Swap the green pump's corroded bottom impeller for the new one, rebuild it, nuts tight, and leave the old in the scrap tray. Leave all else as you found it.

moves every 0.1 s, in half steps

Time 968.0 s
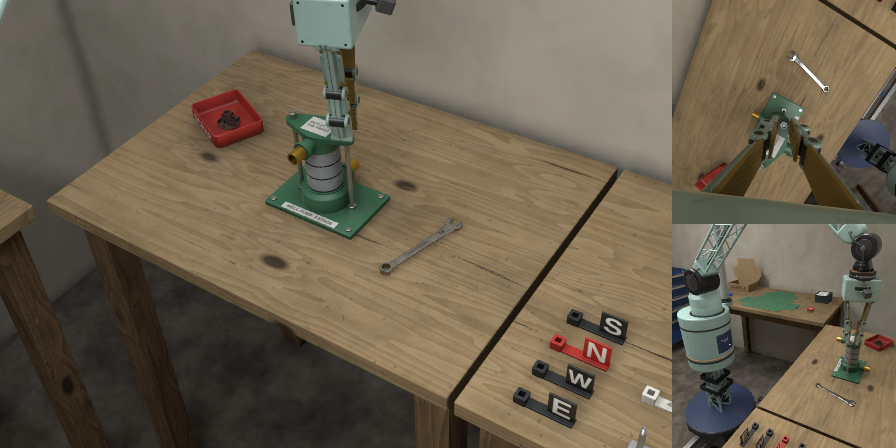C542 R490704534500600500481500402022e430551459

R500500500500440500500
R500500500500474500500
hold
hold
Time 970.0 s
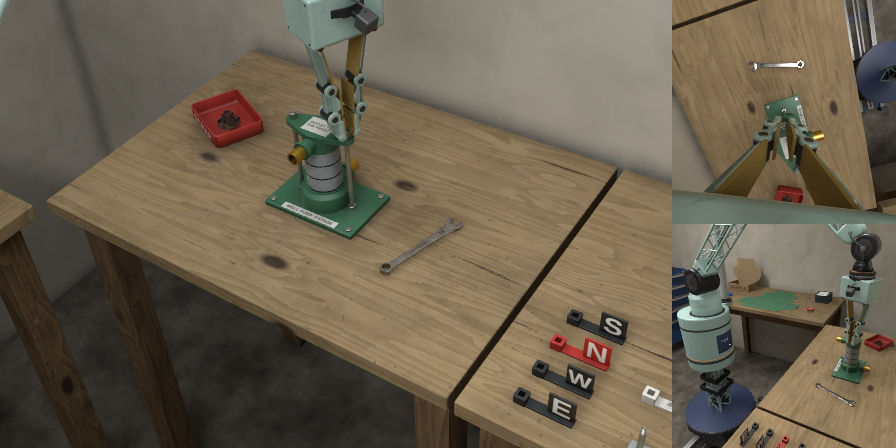C542 R490705534501600500414500449011e430551459

R500500500500582500500
R500500498500582500500
R500500498500582500500
R500500498500582500500
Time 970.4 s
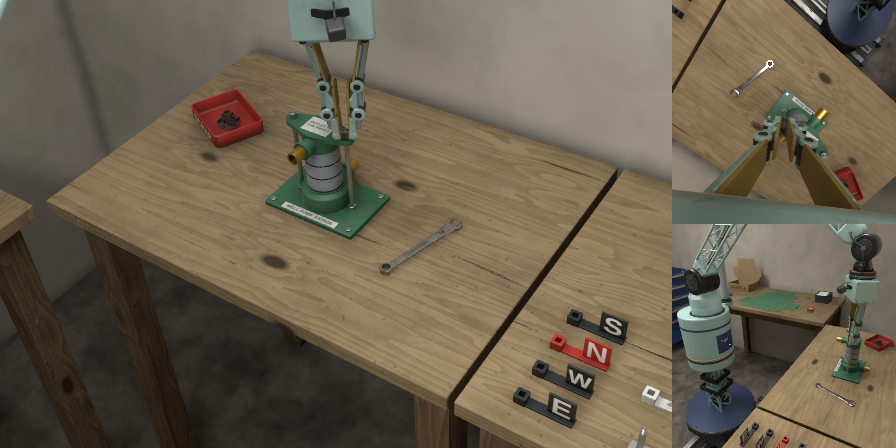C542 R490705534501600500401501517011e430551459

R500500498500582500500
R500500498500582500500
R500500498500582500500
R500500498500582500500
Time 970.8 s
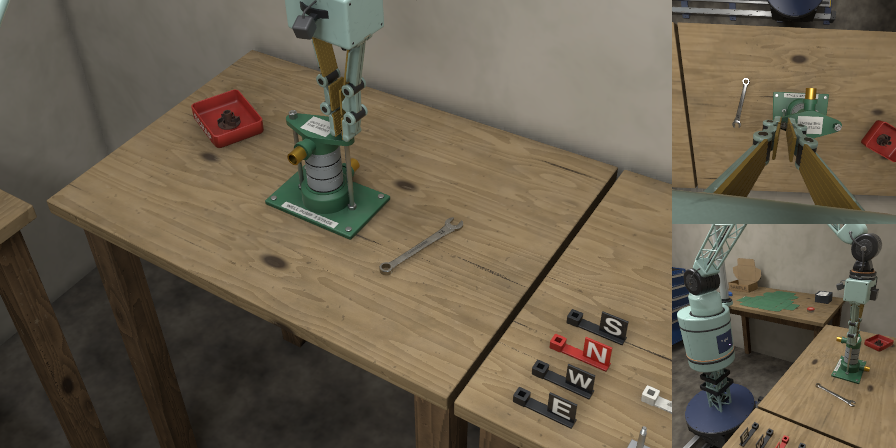C542 R490705534501600500430501571011e430552459

R498500498500580500500
R498500498500580500500
R498500498500582500500
R500500498500582500500
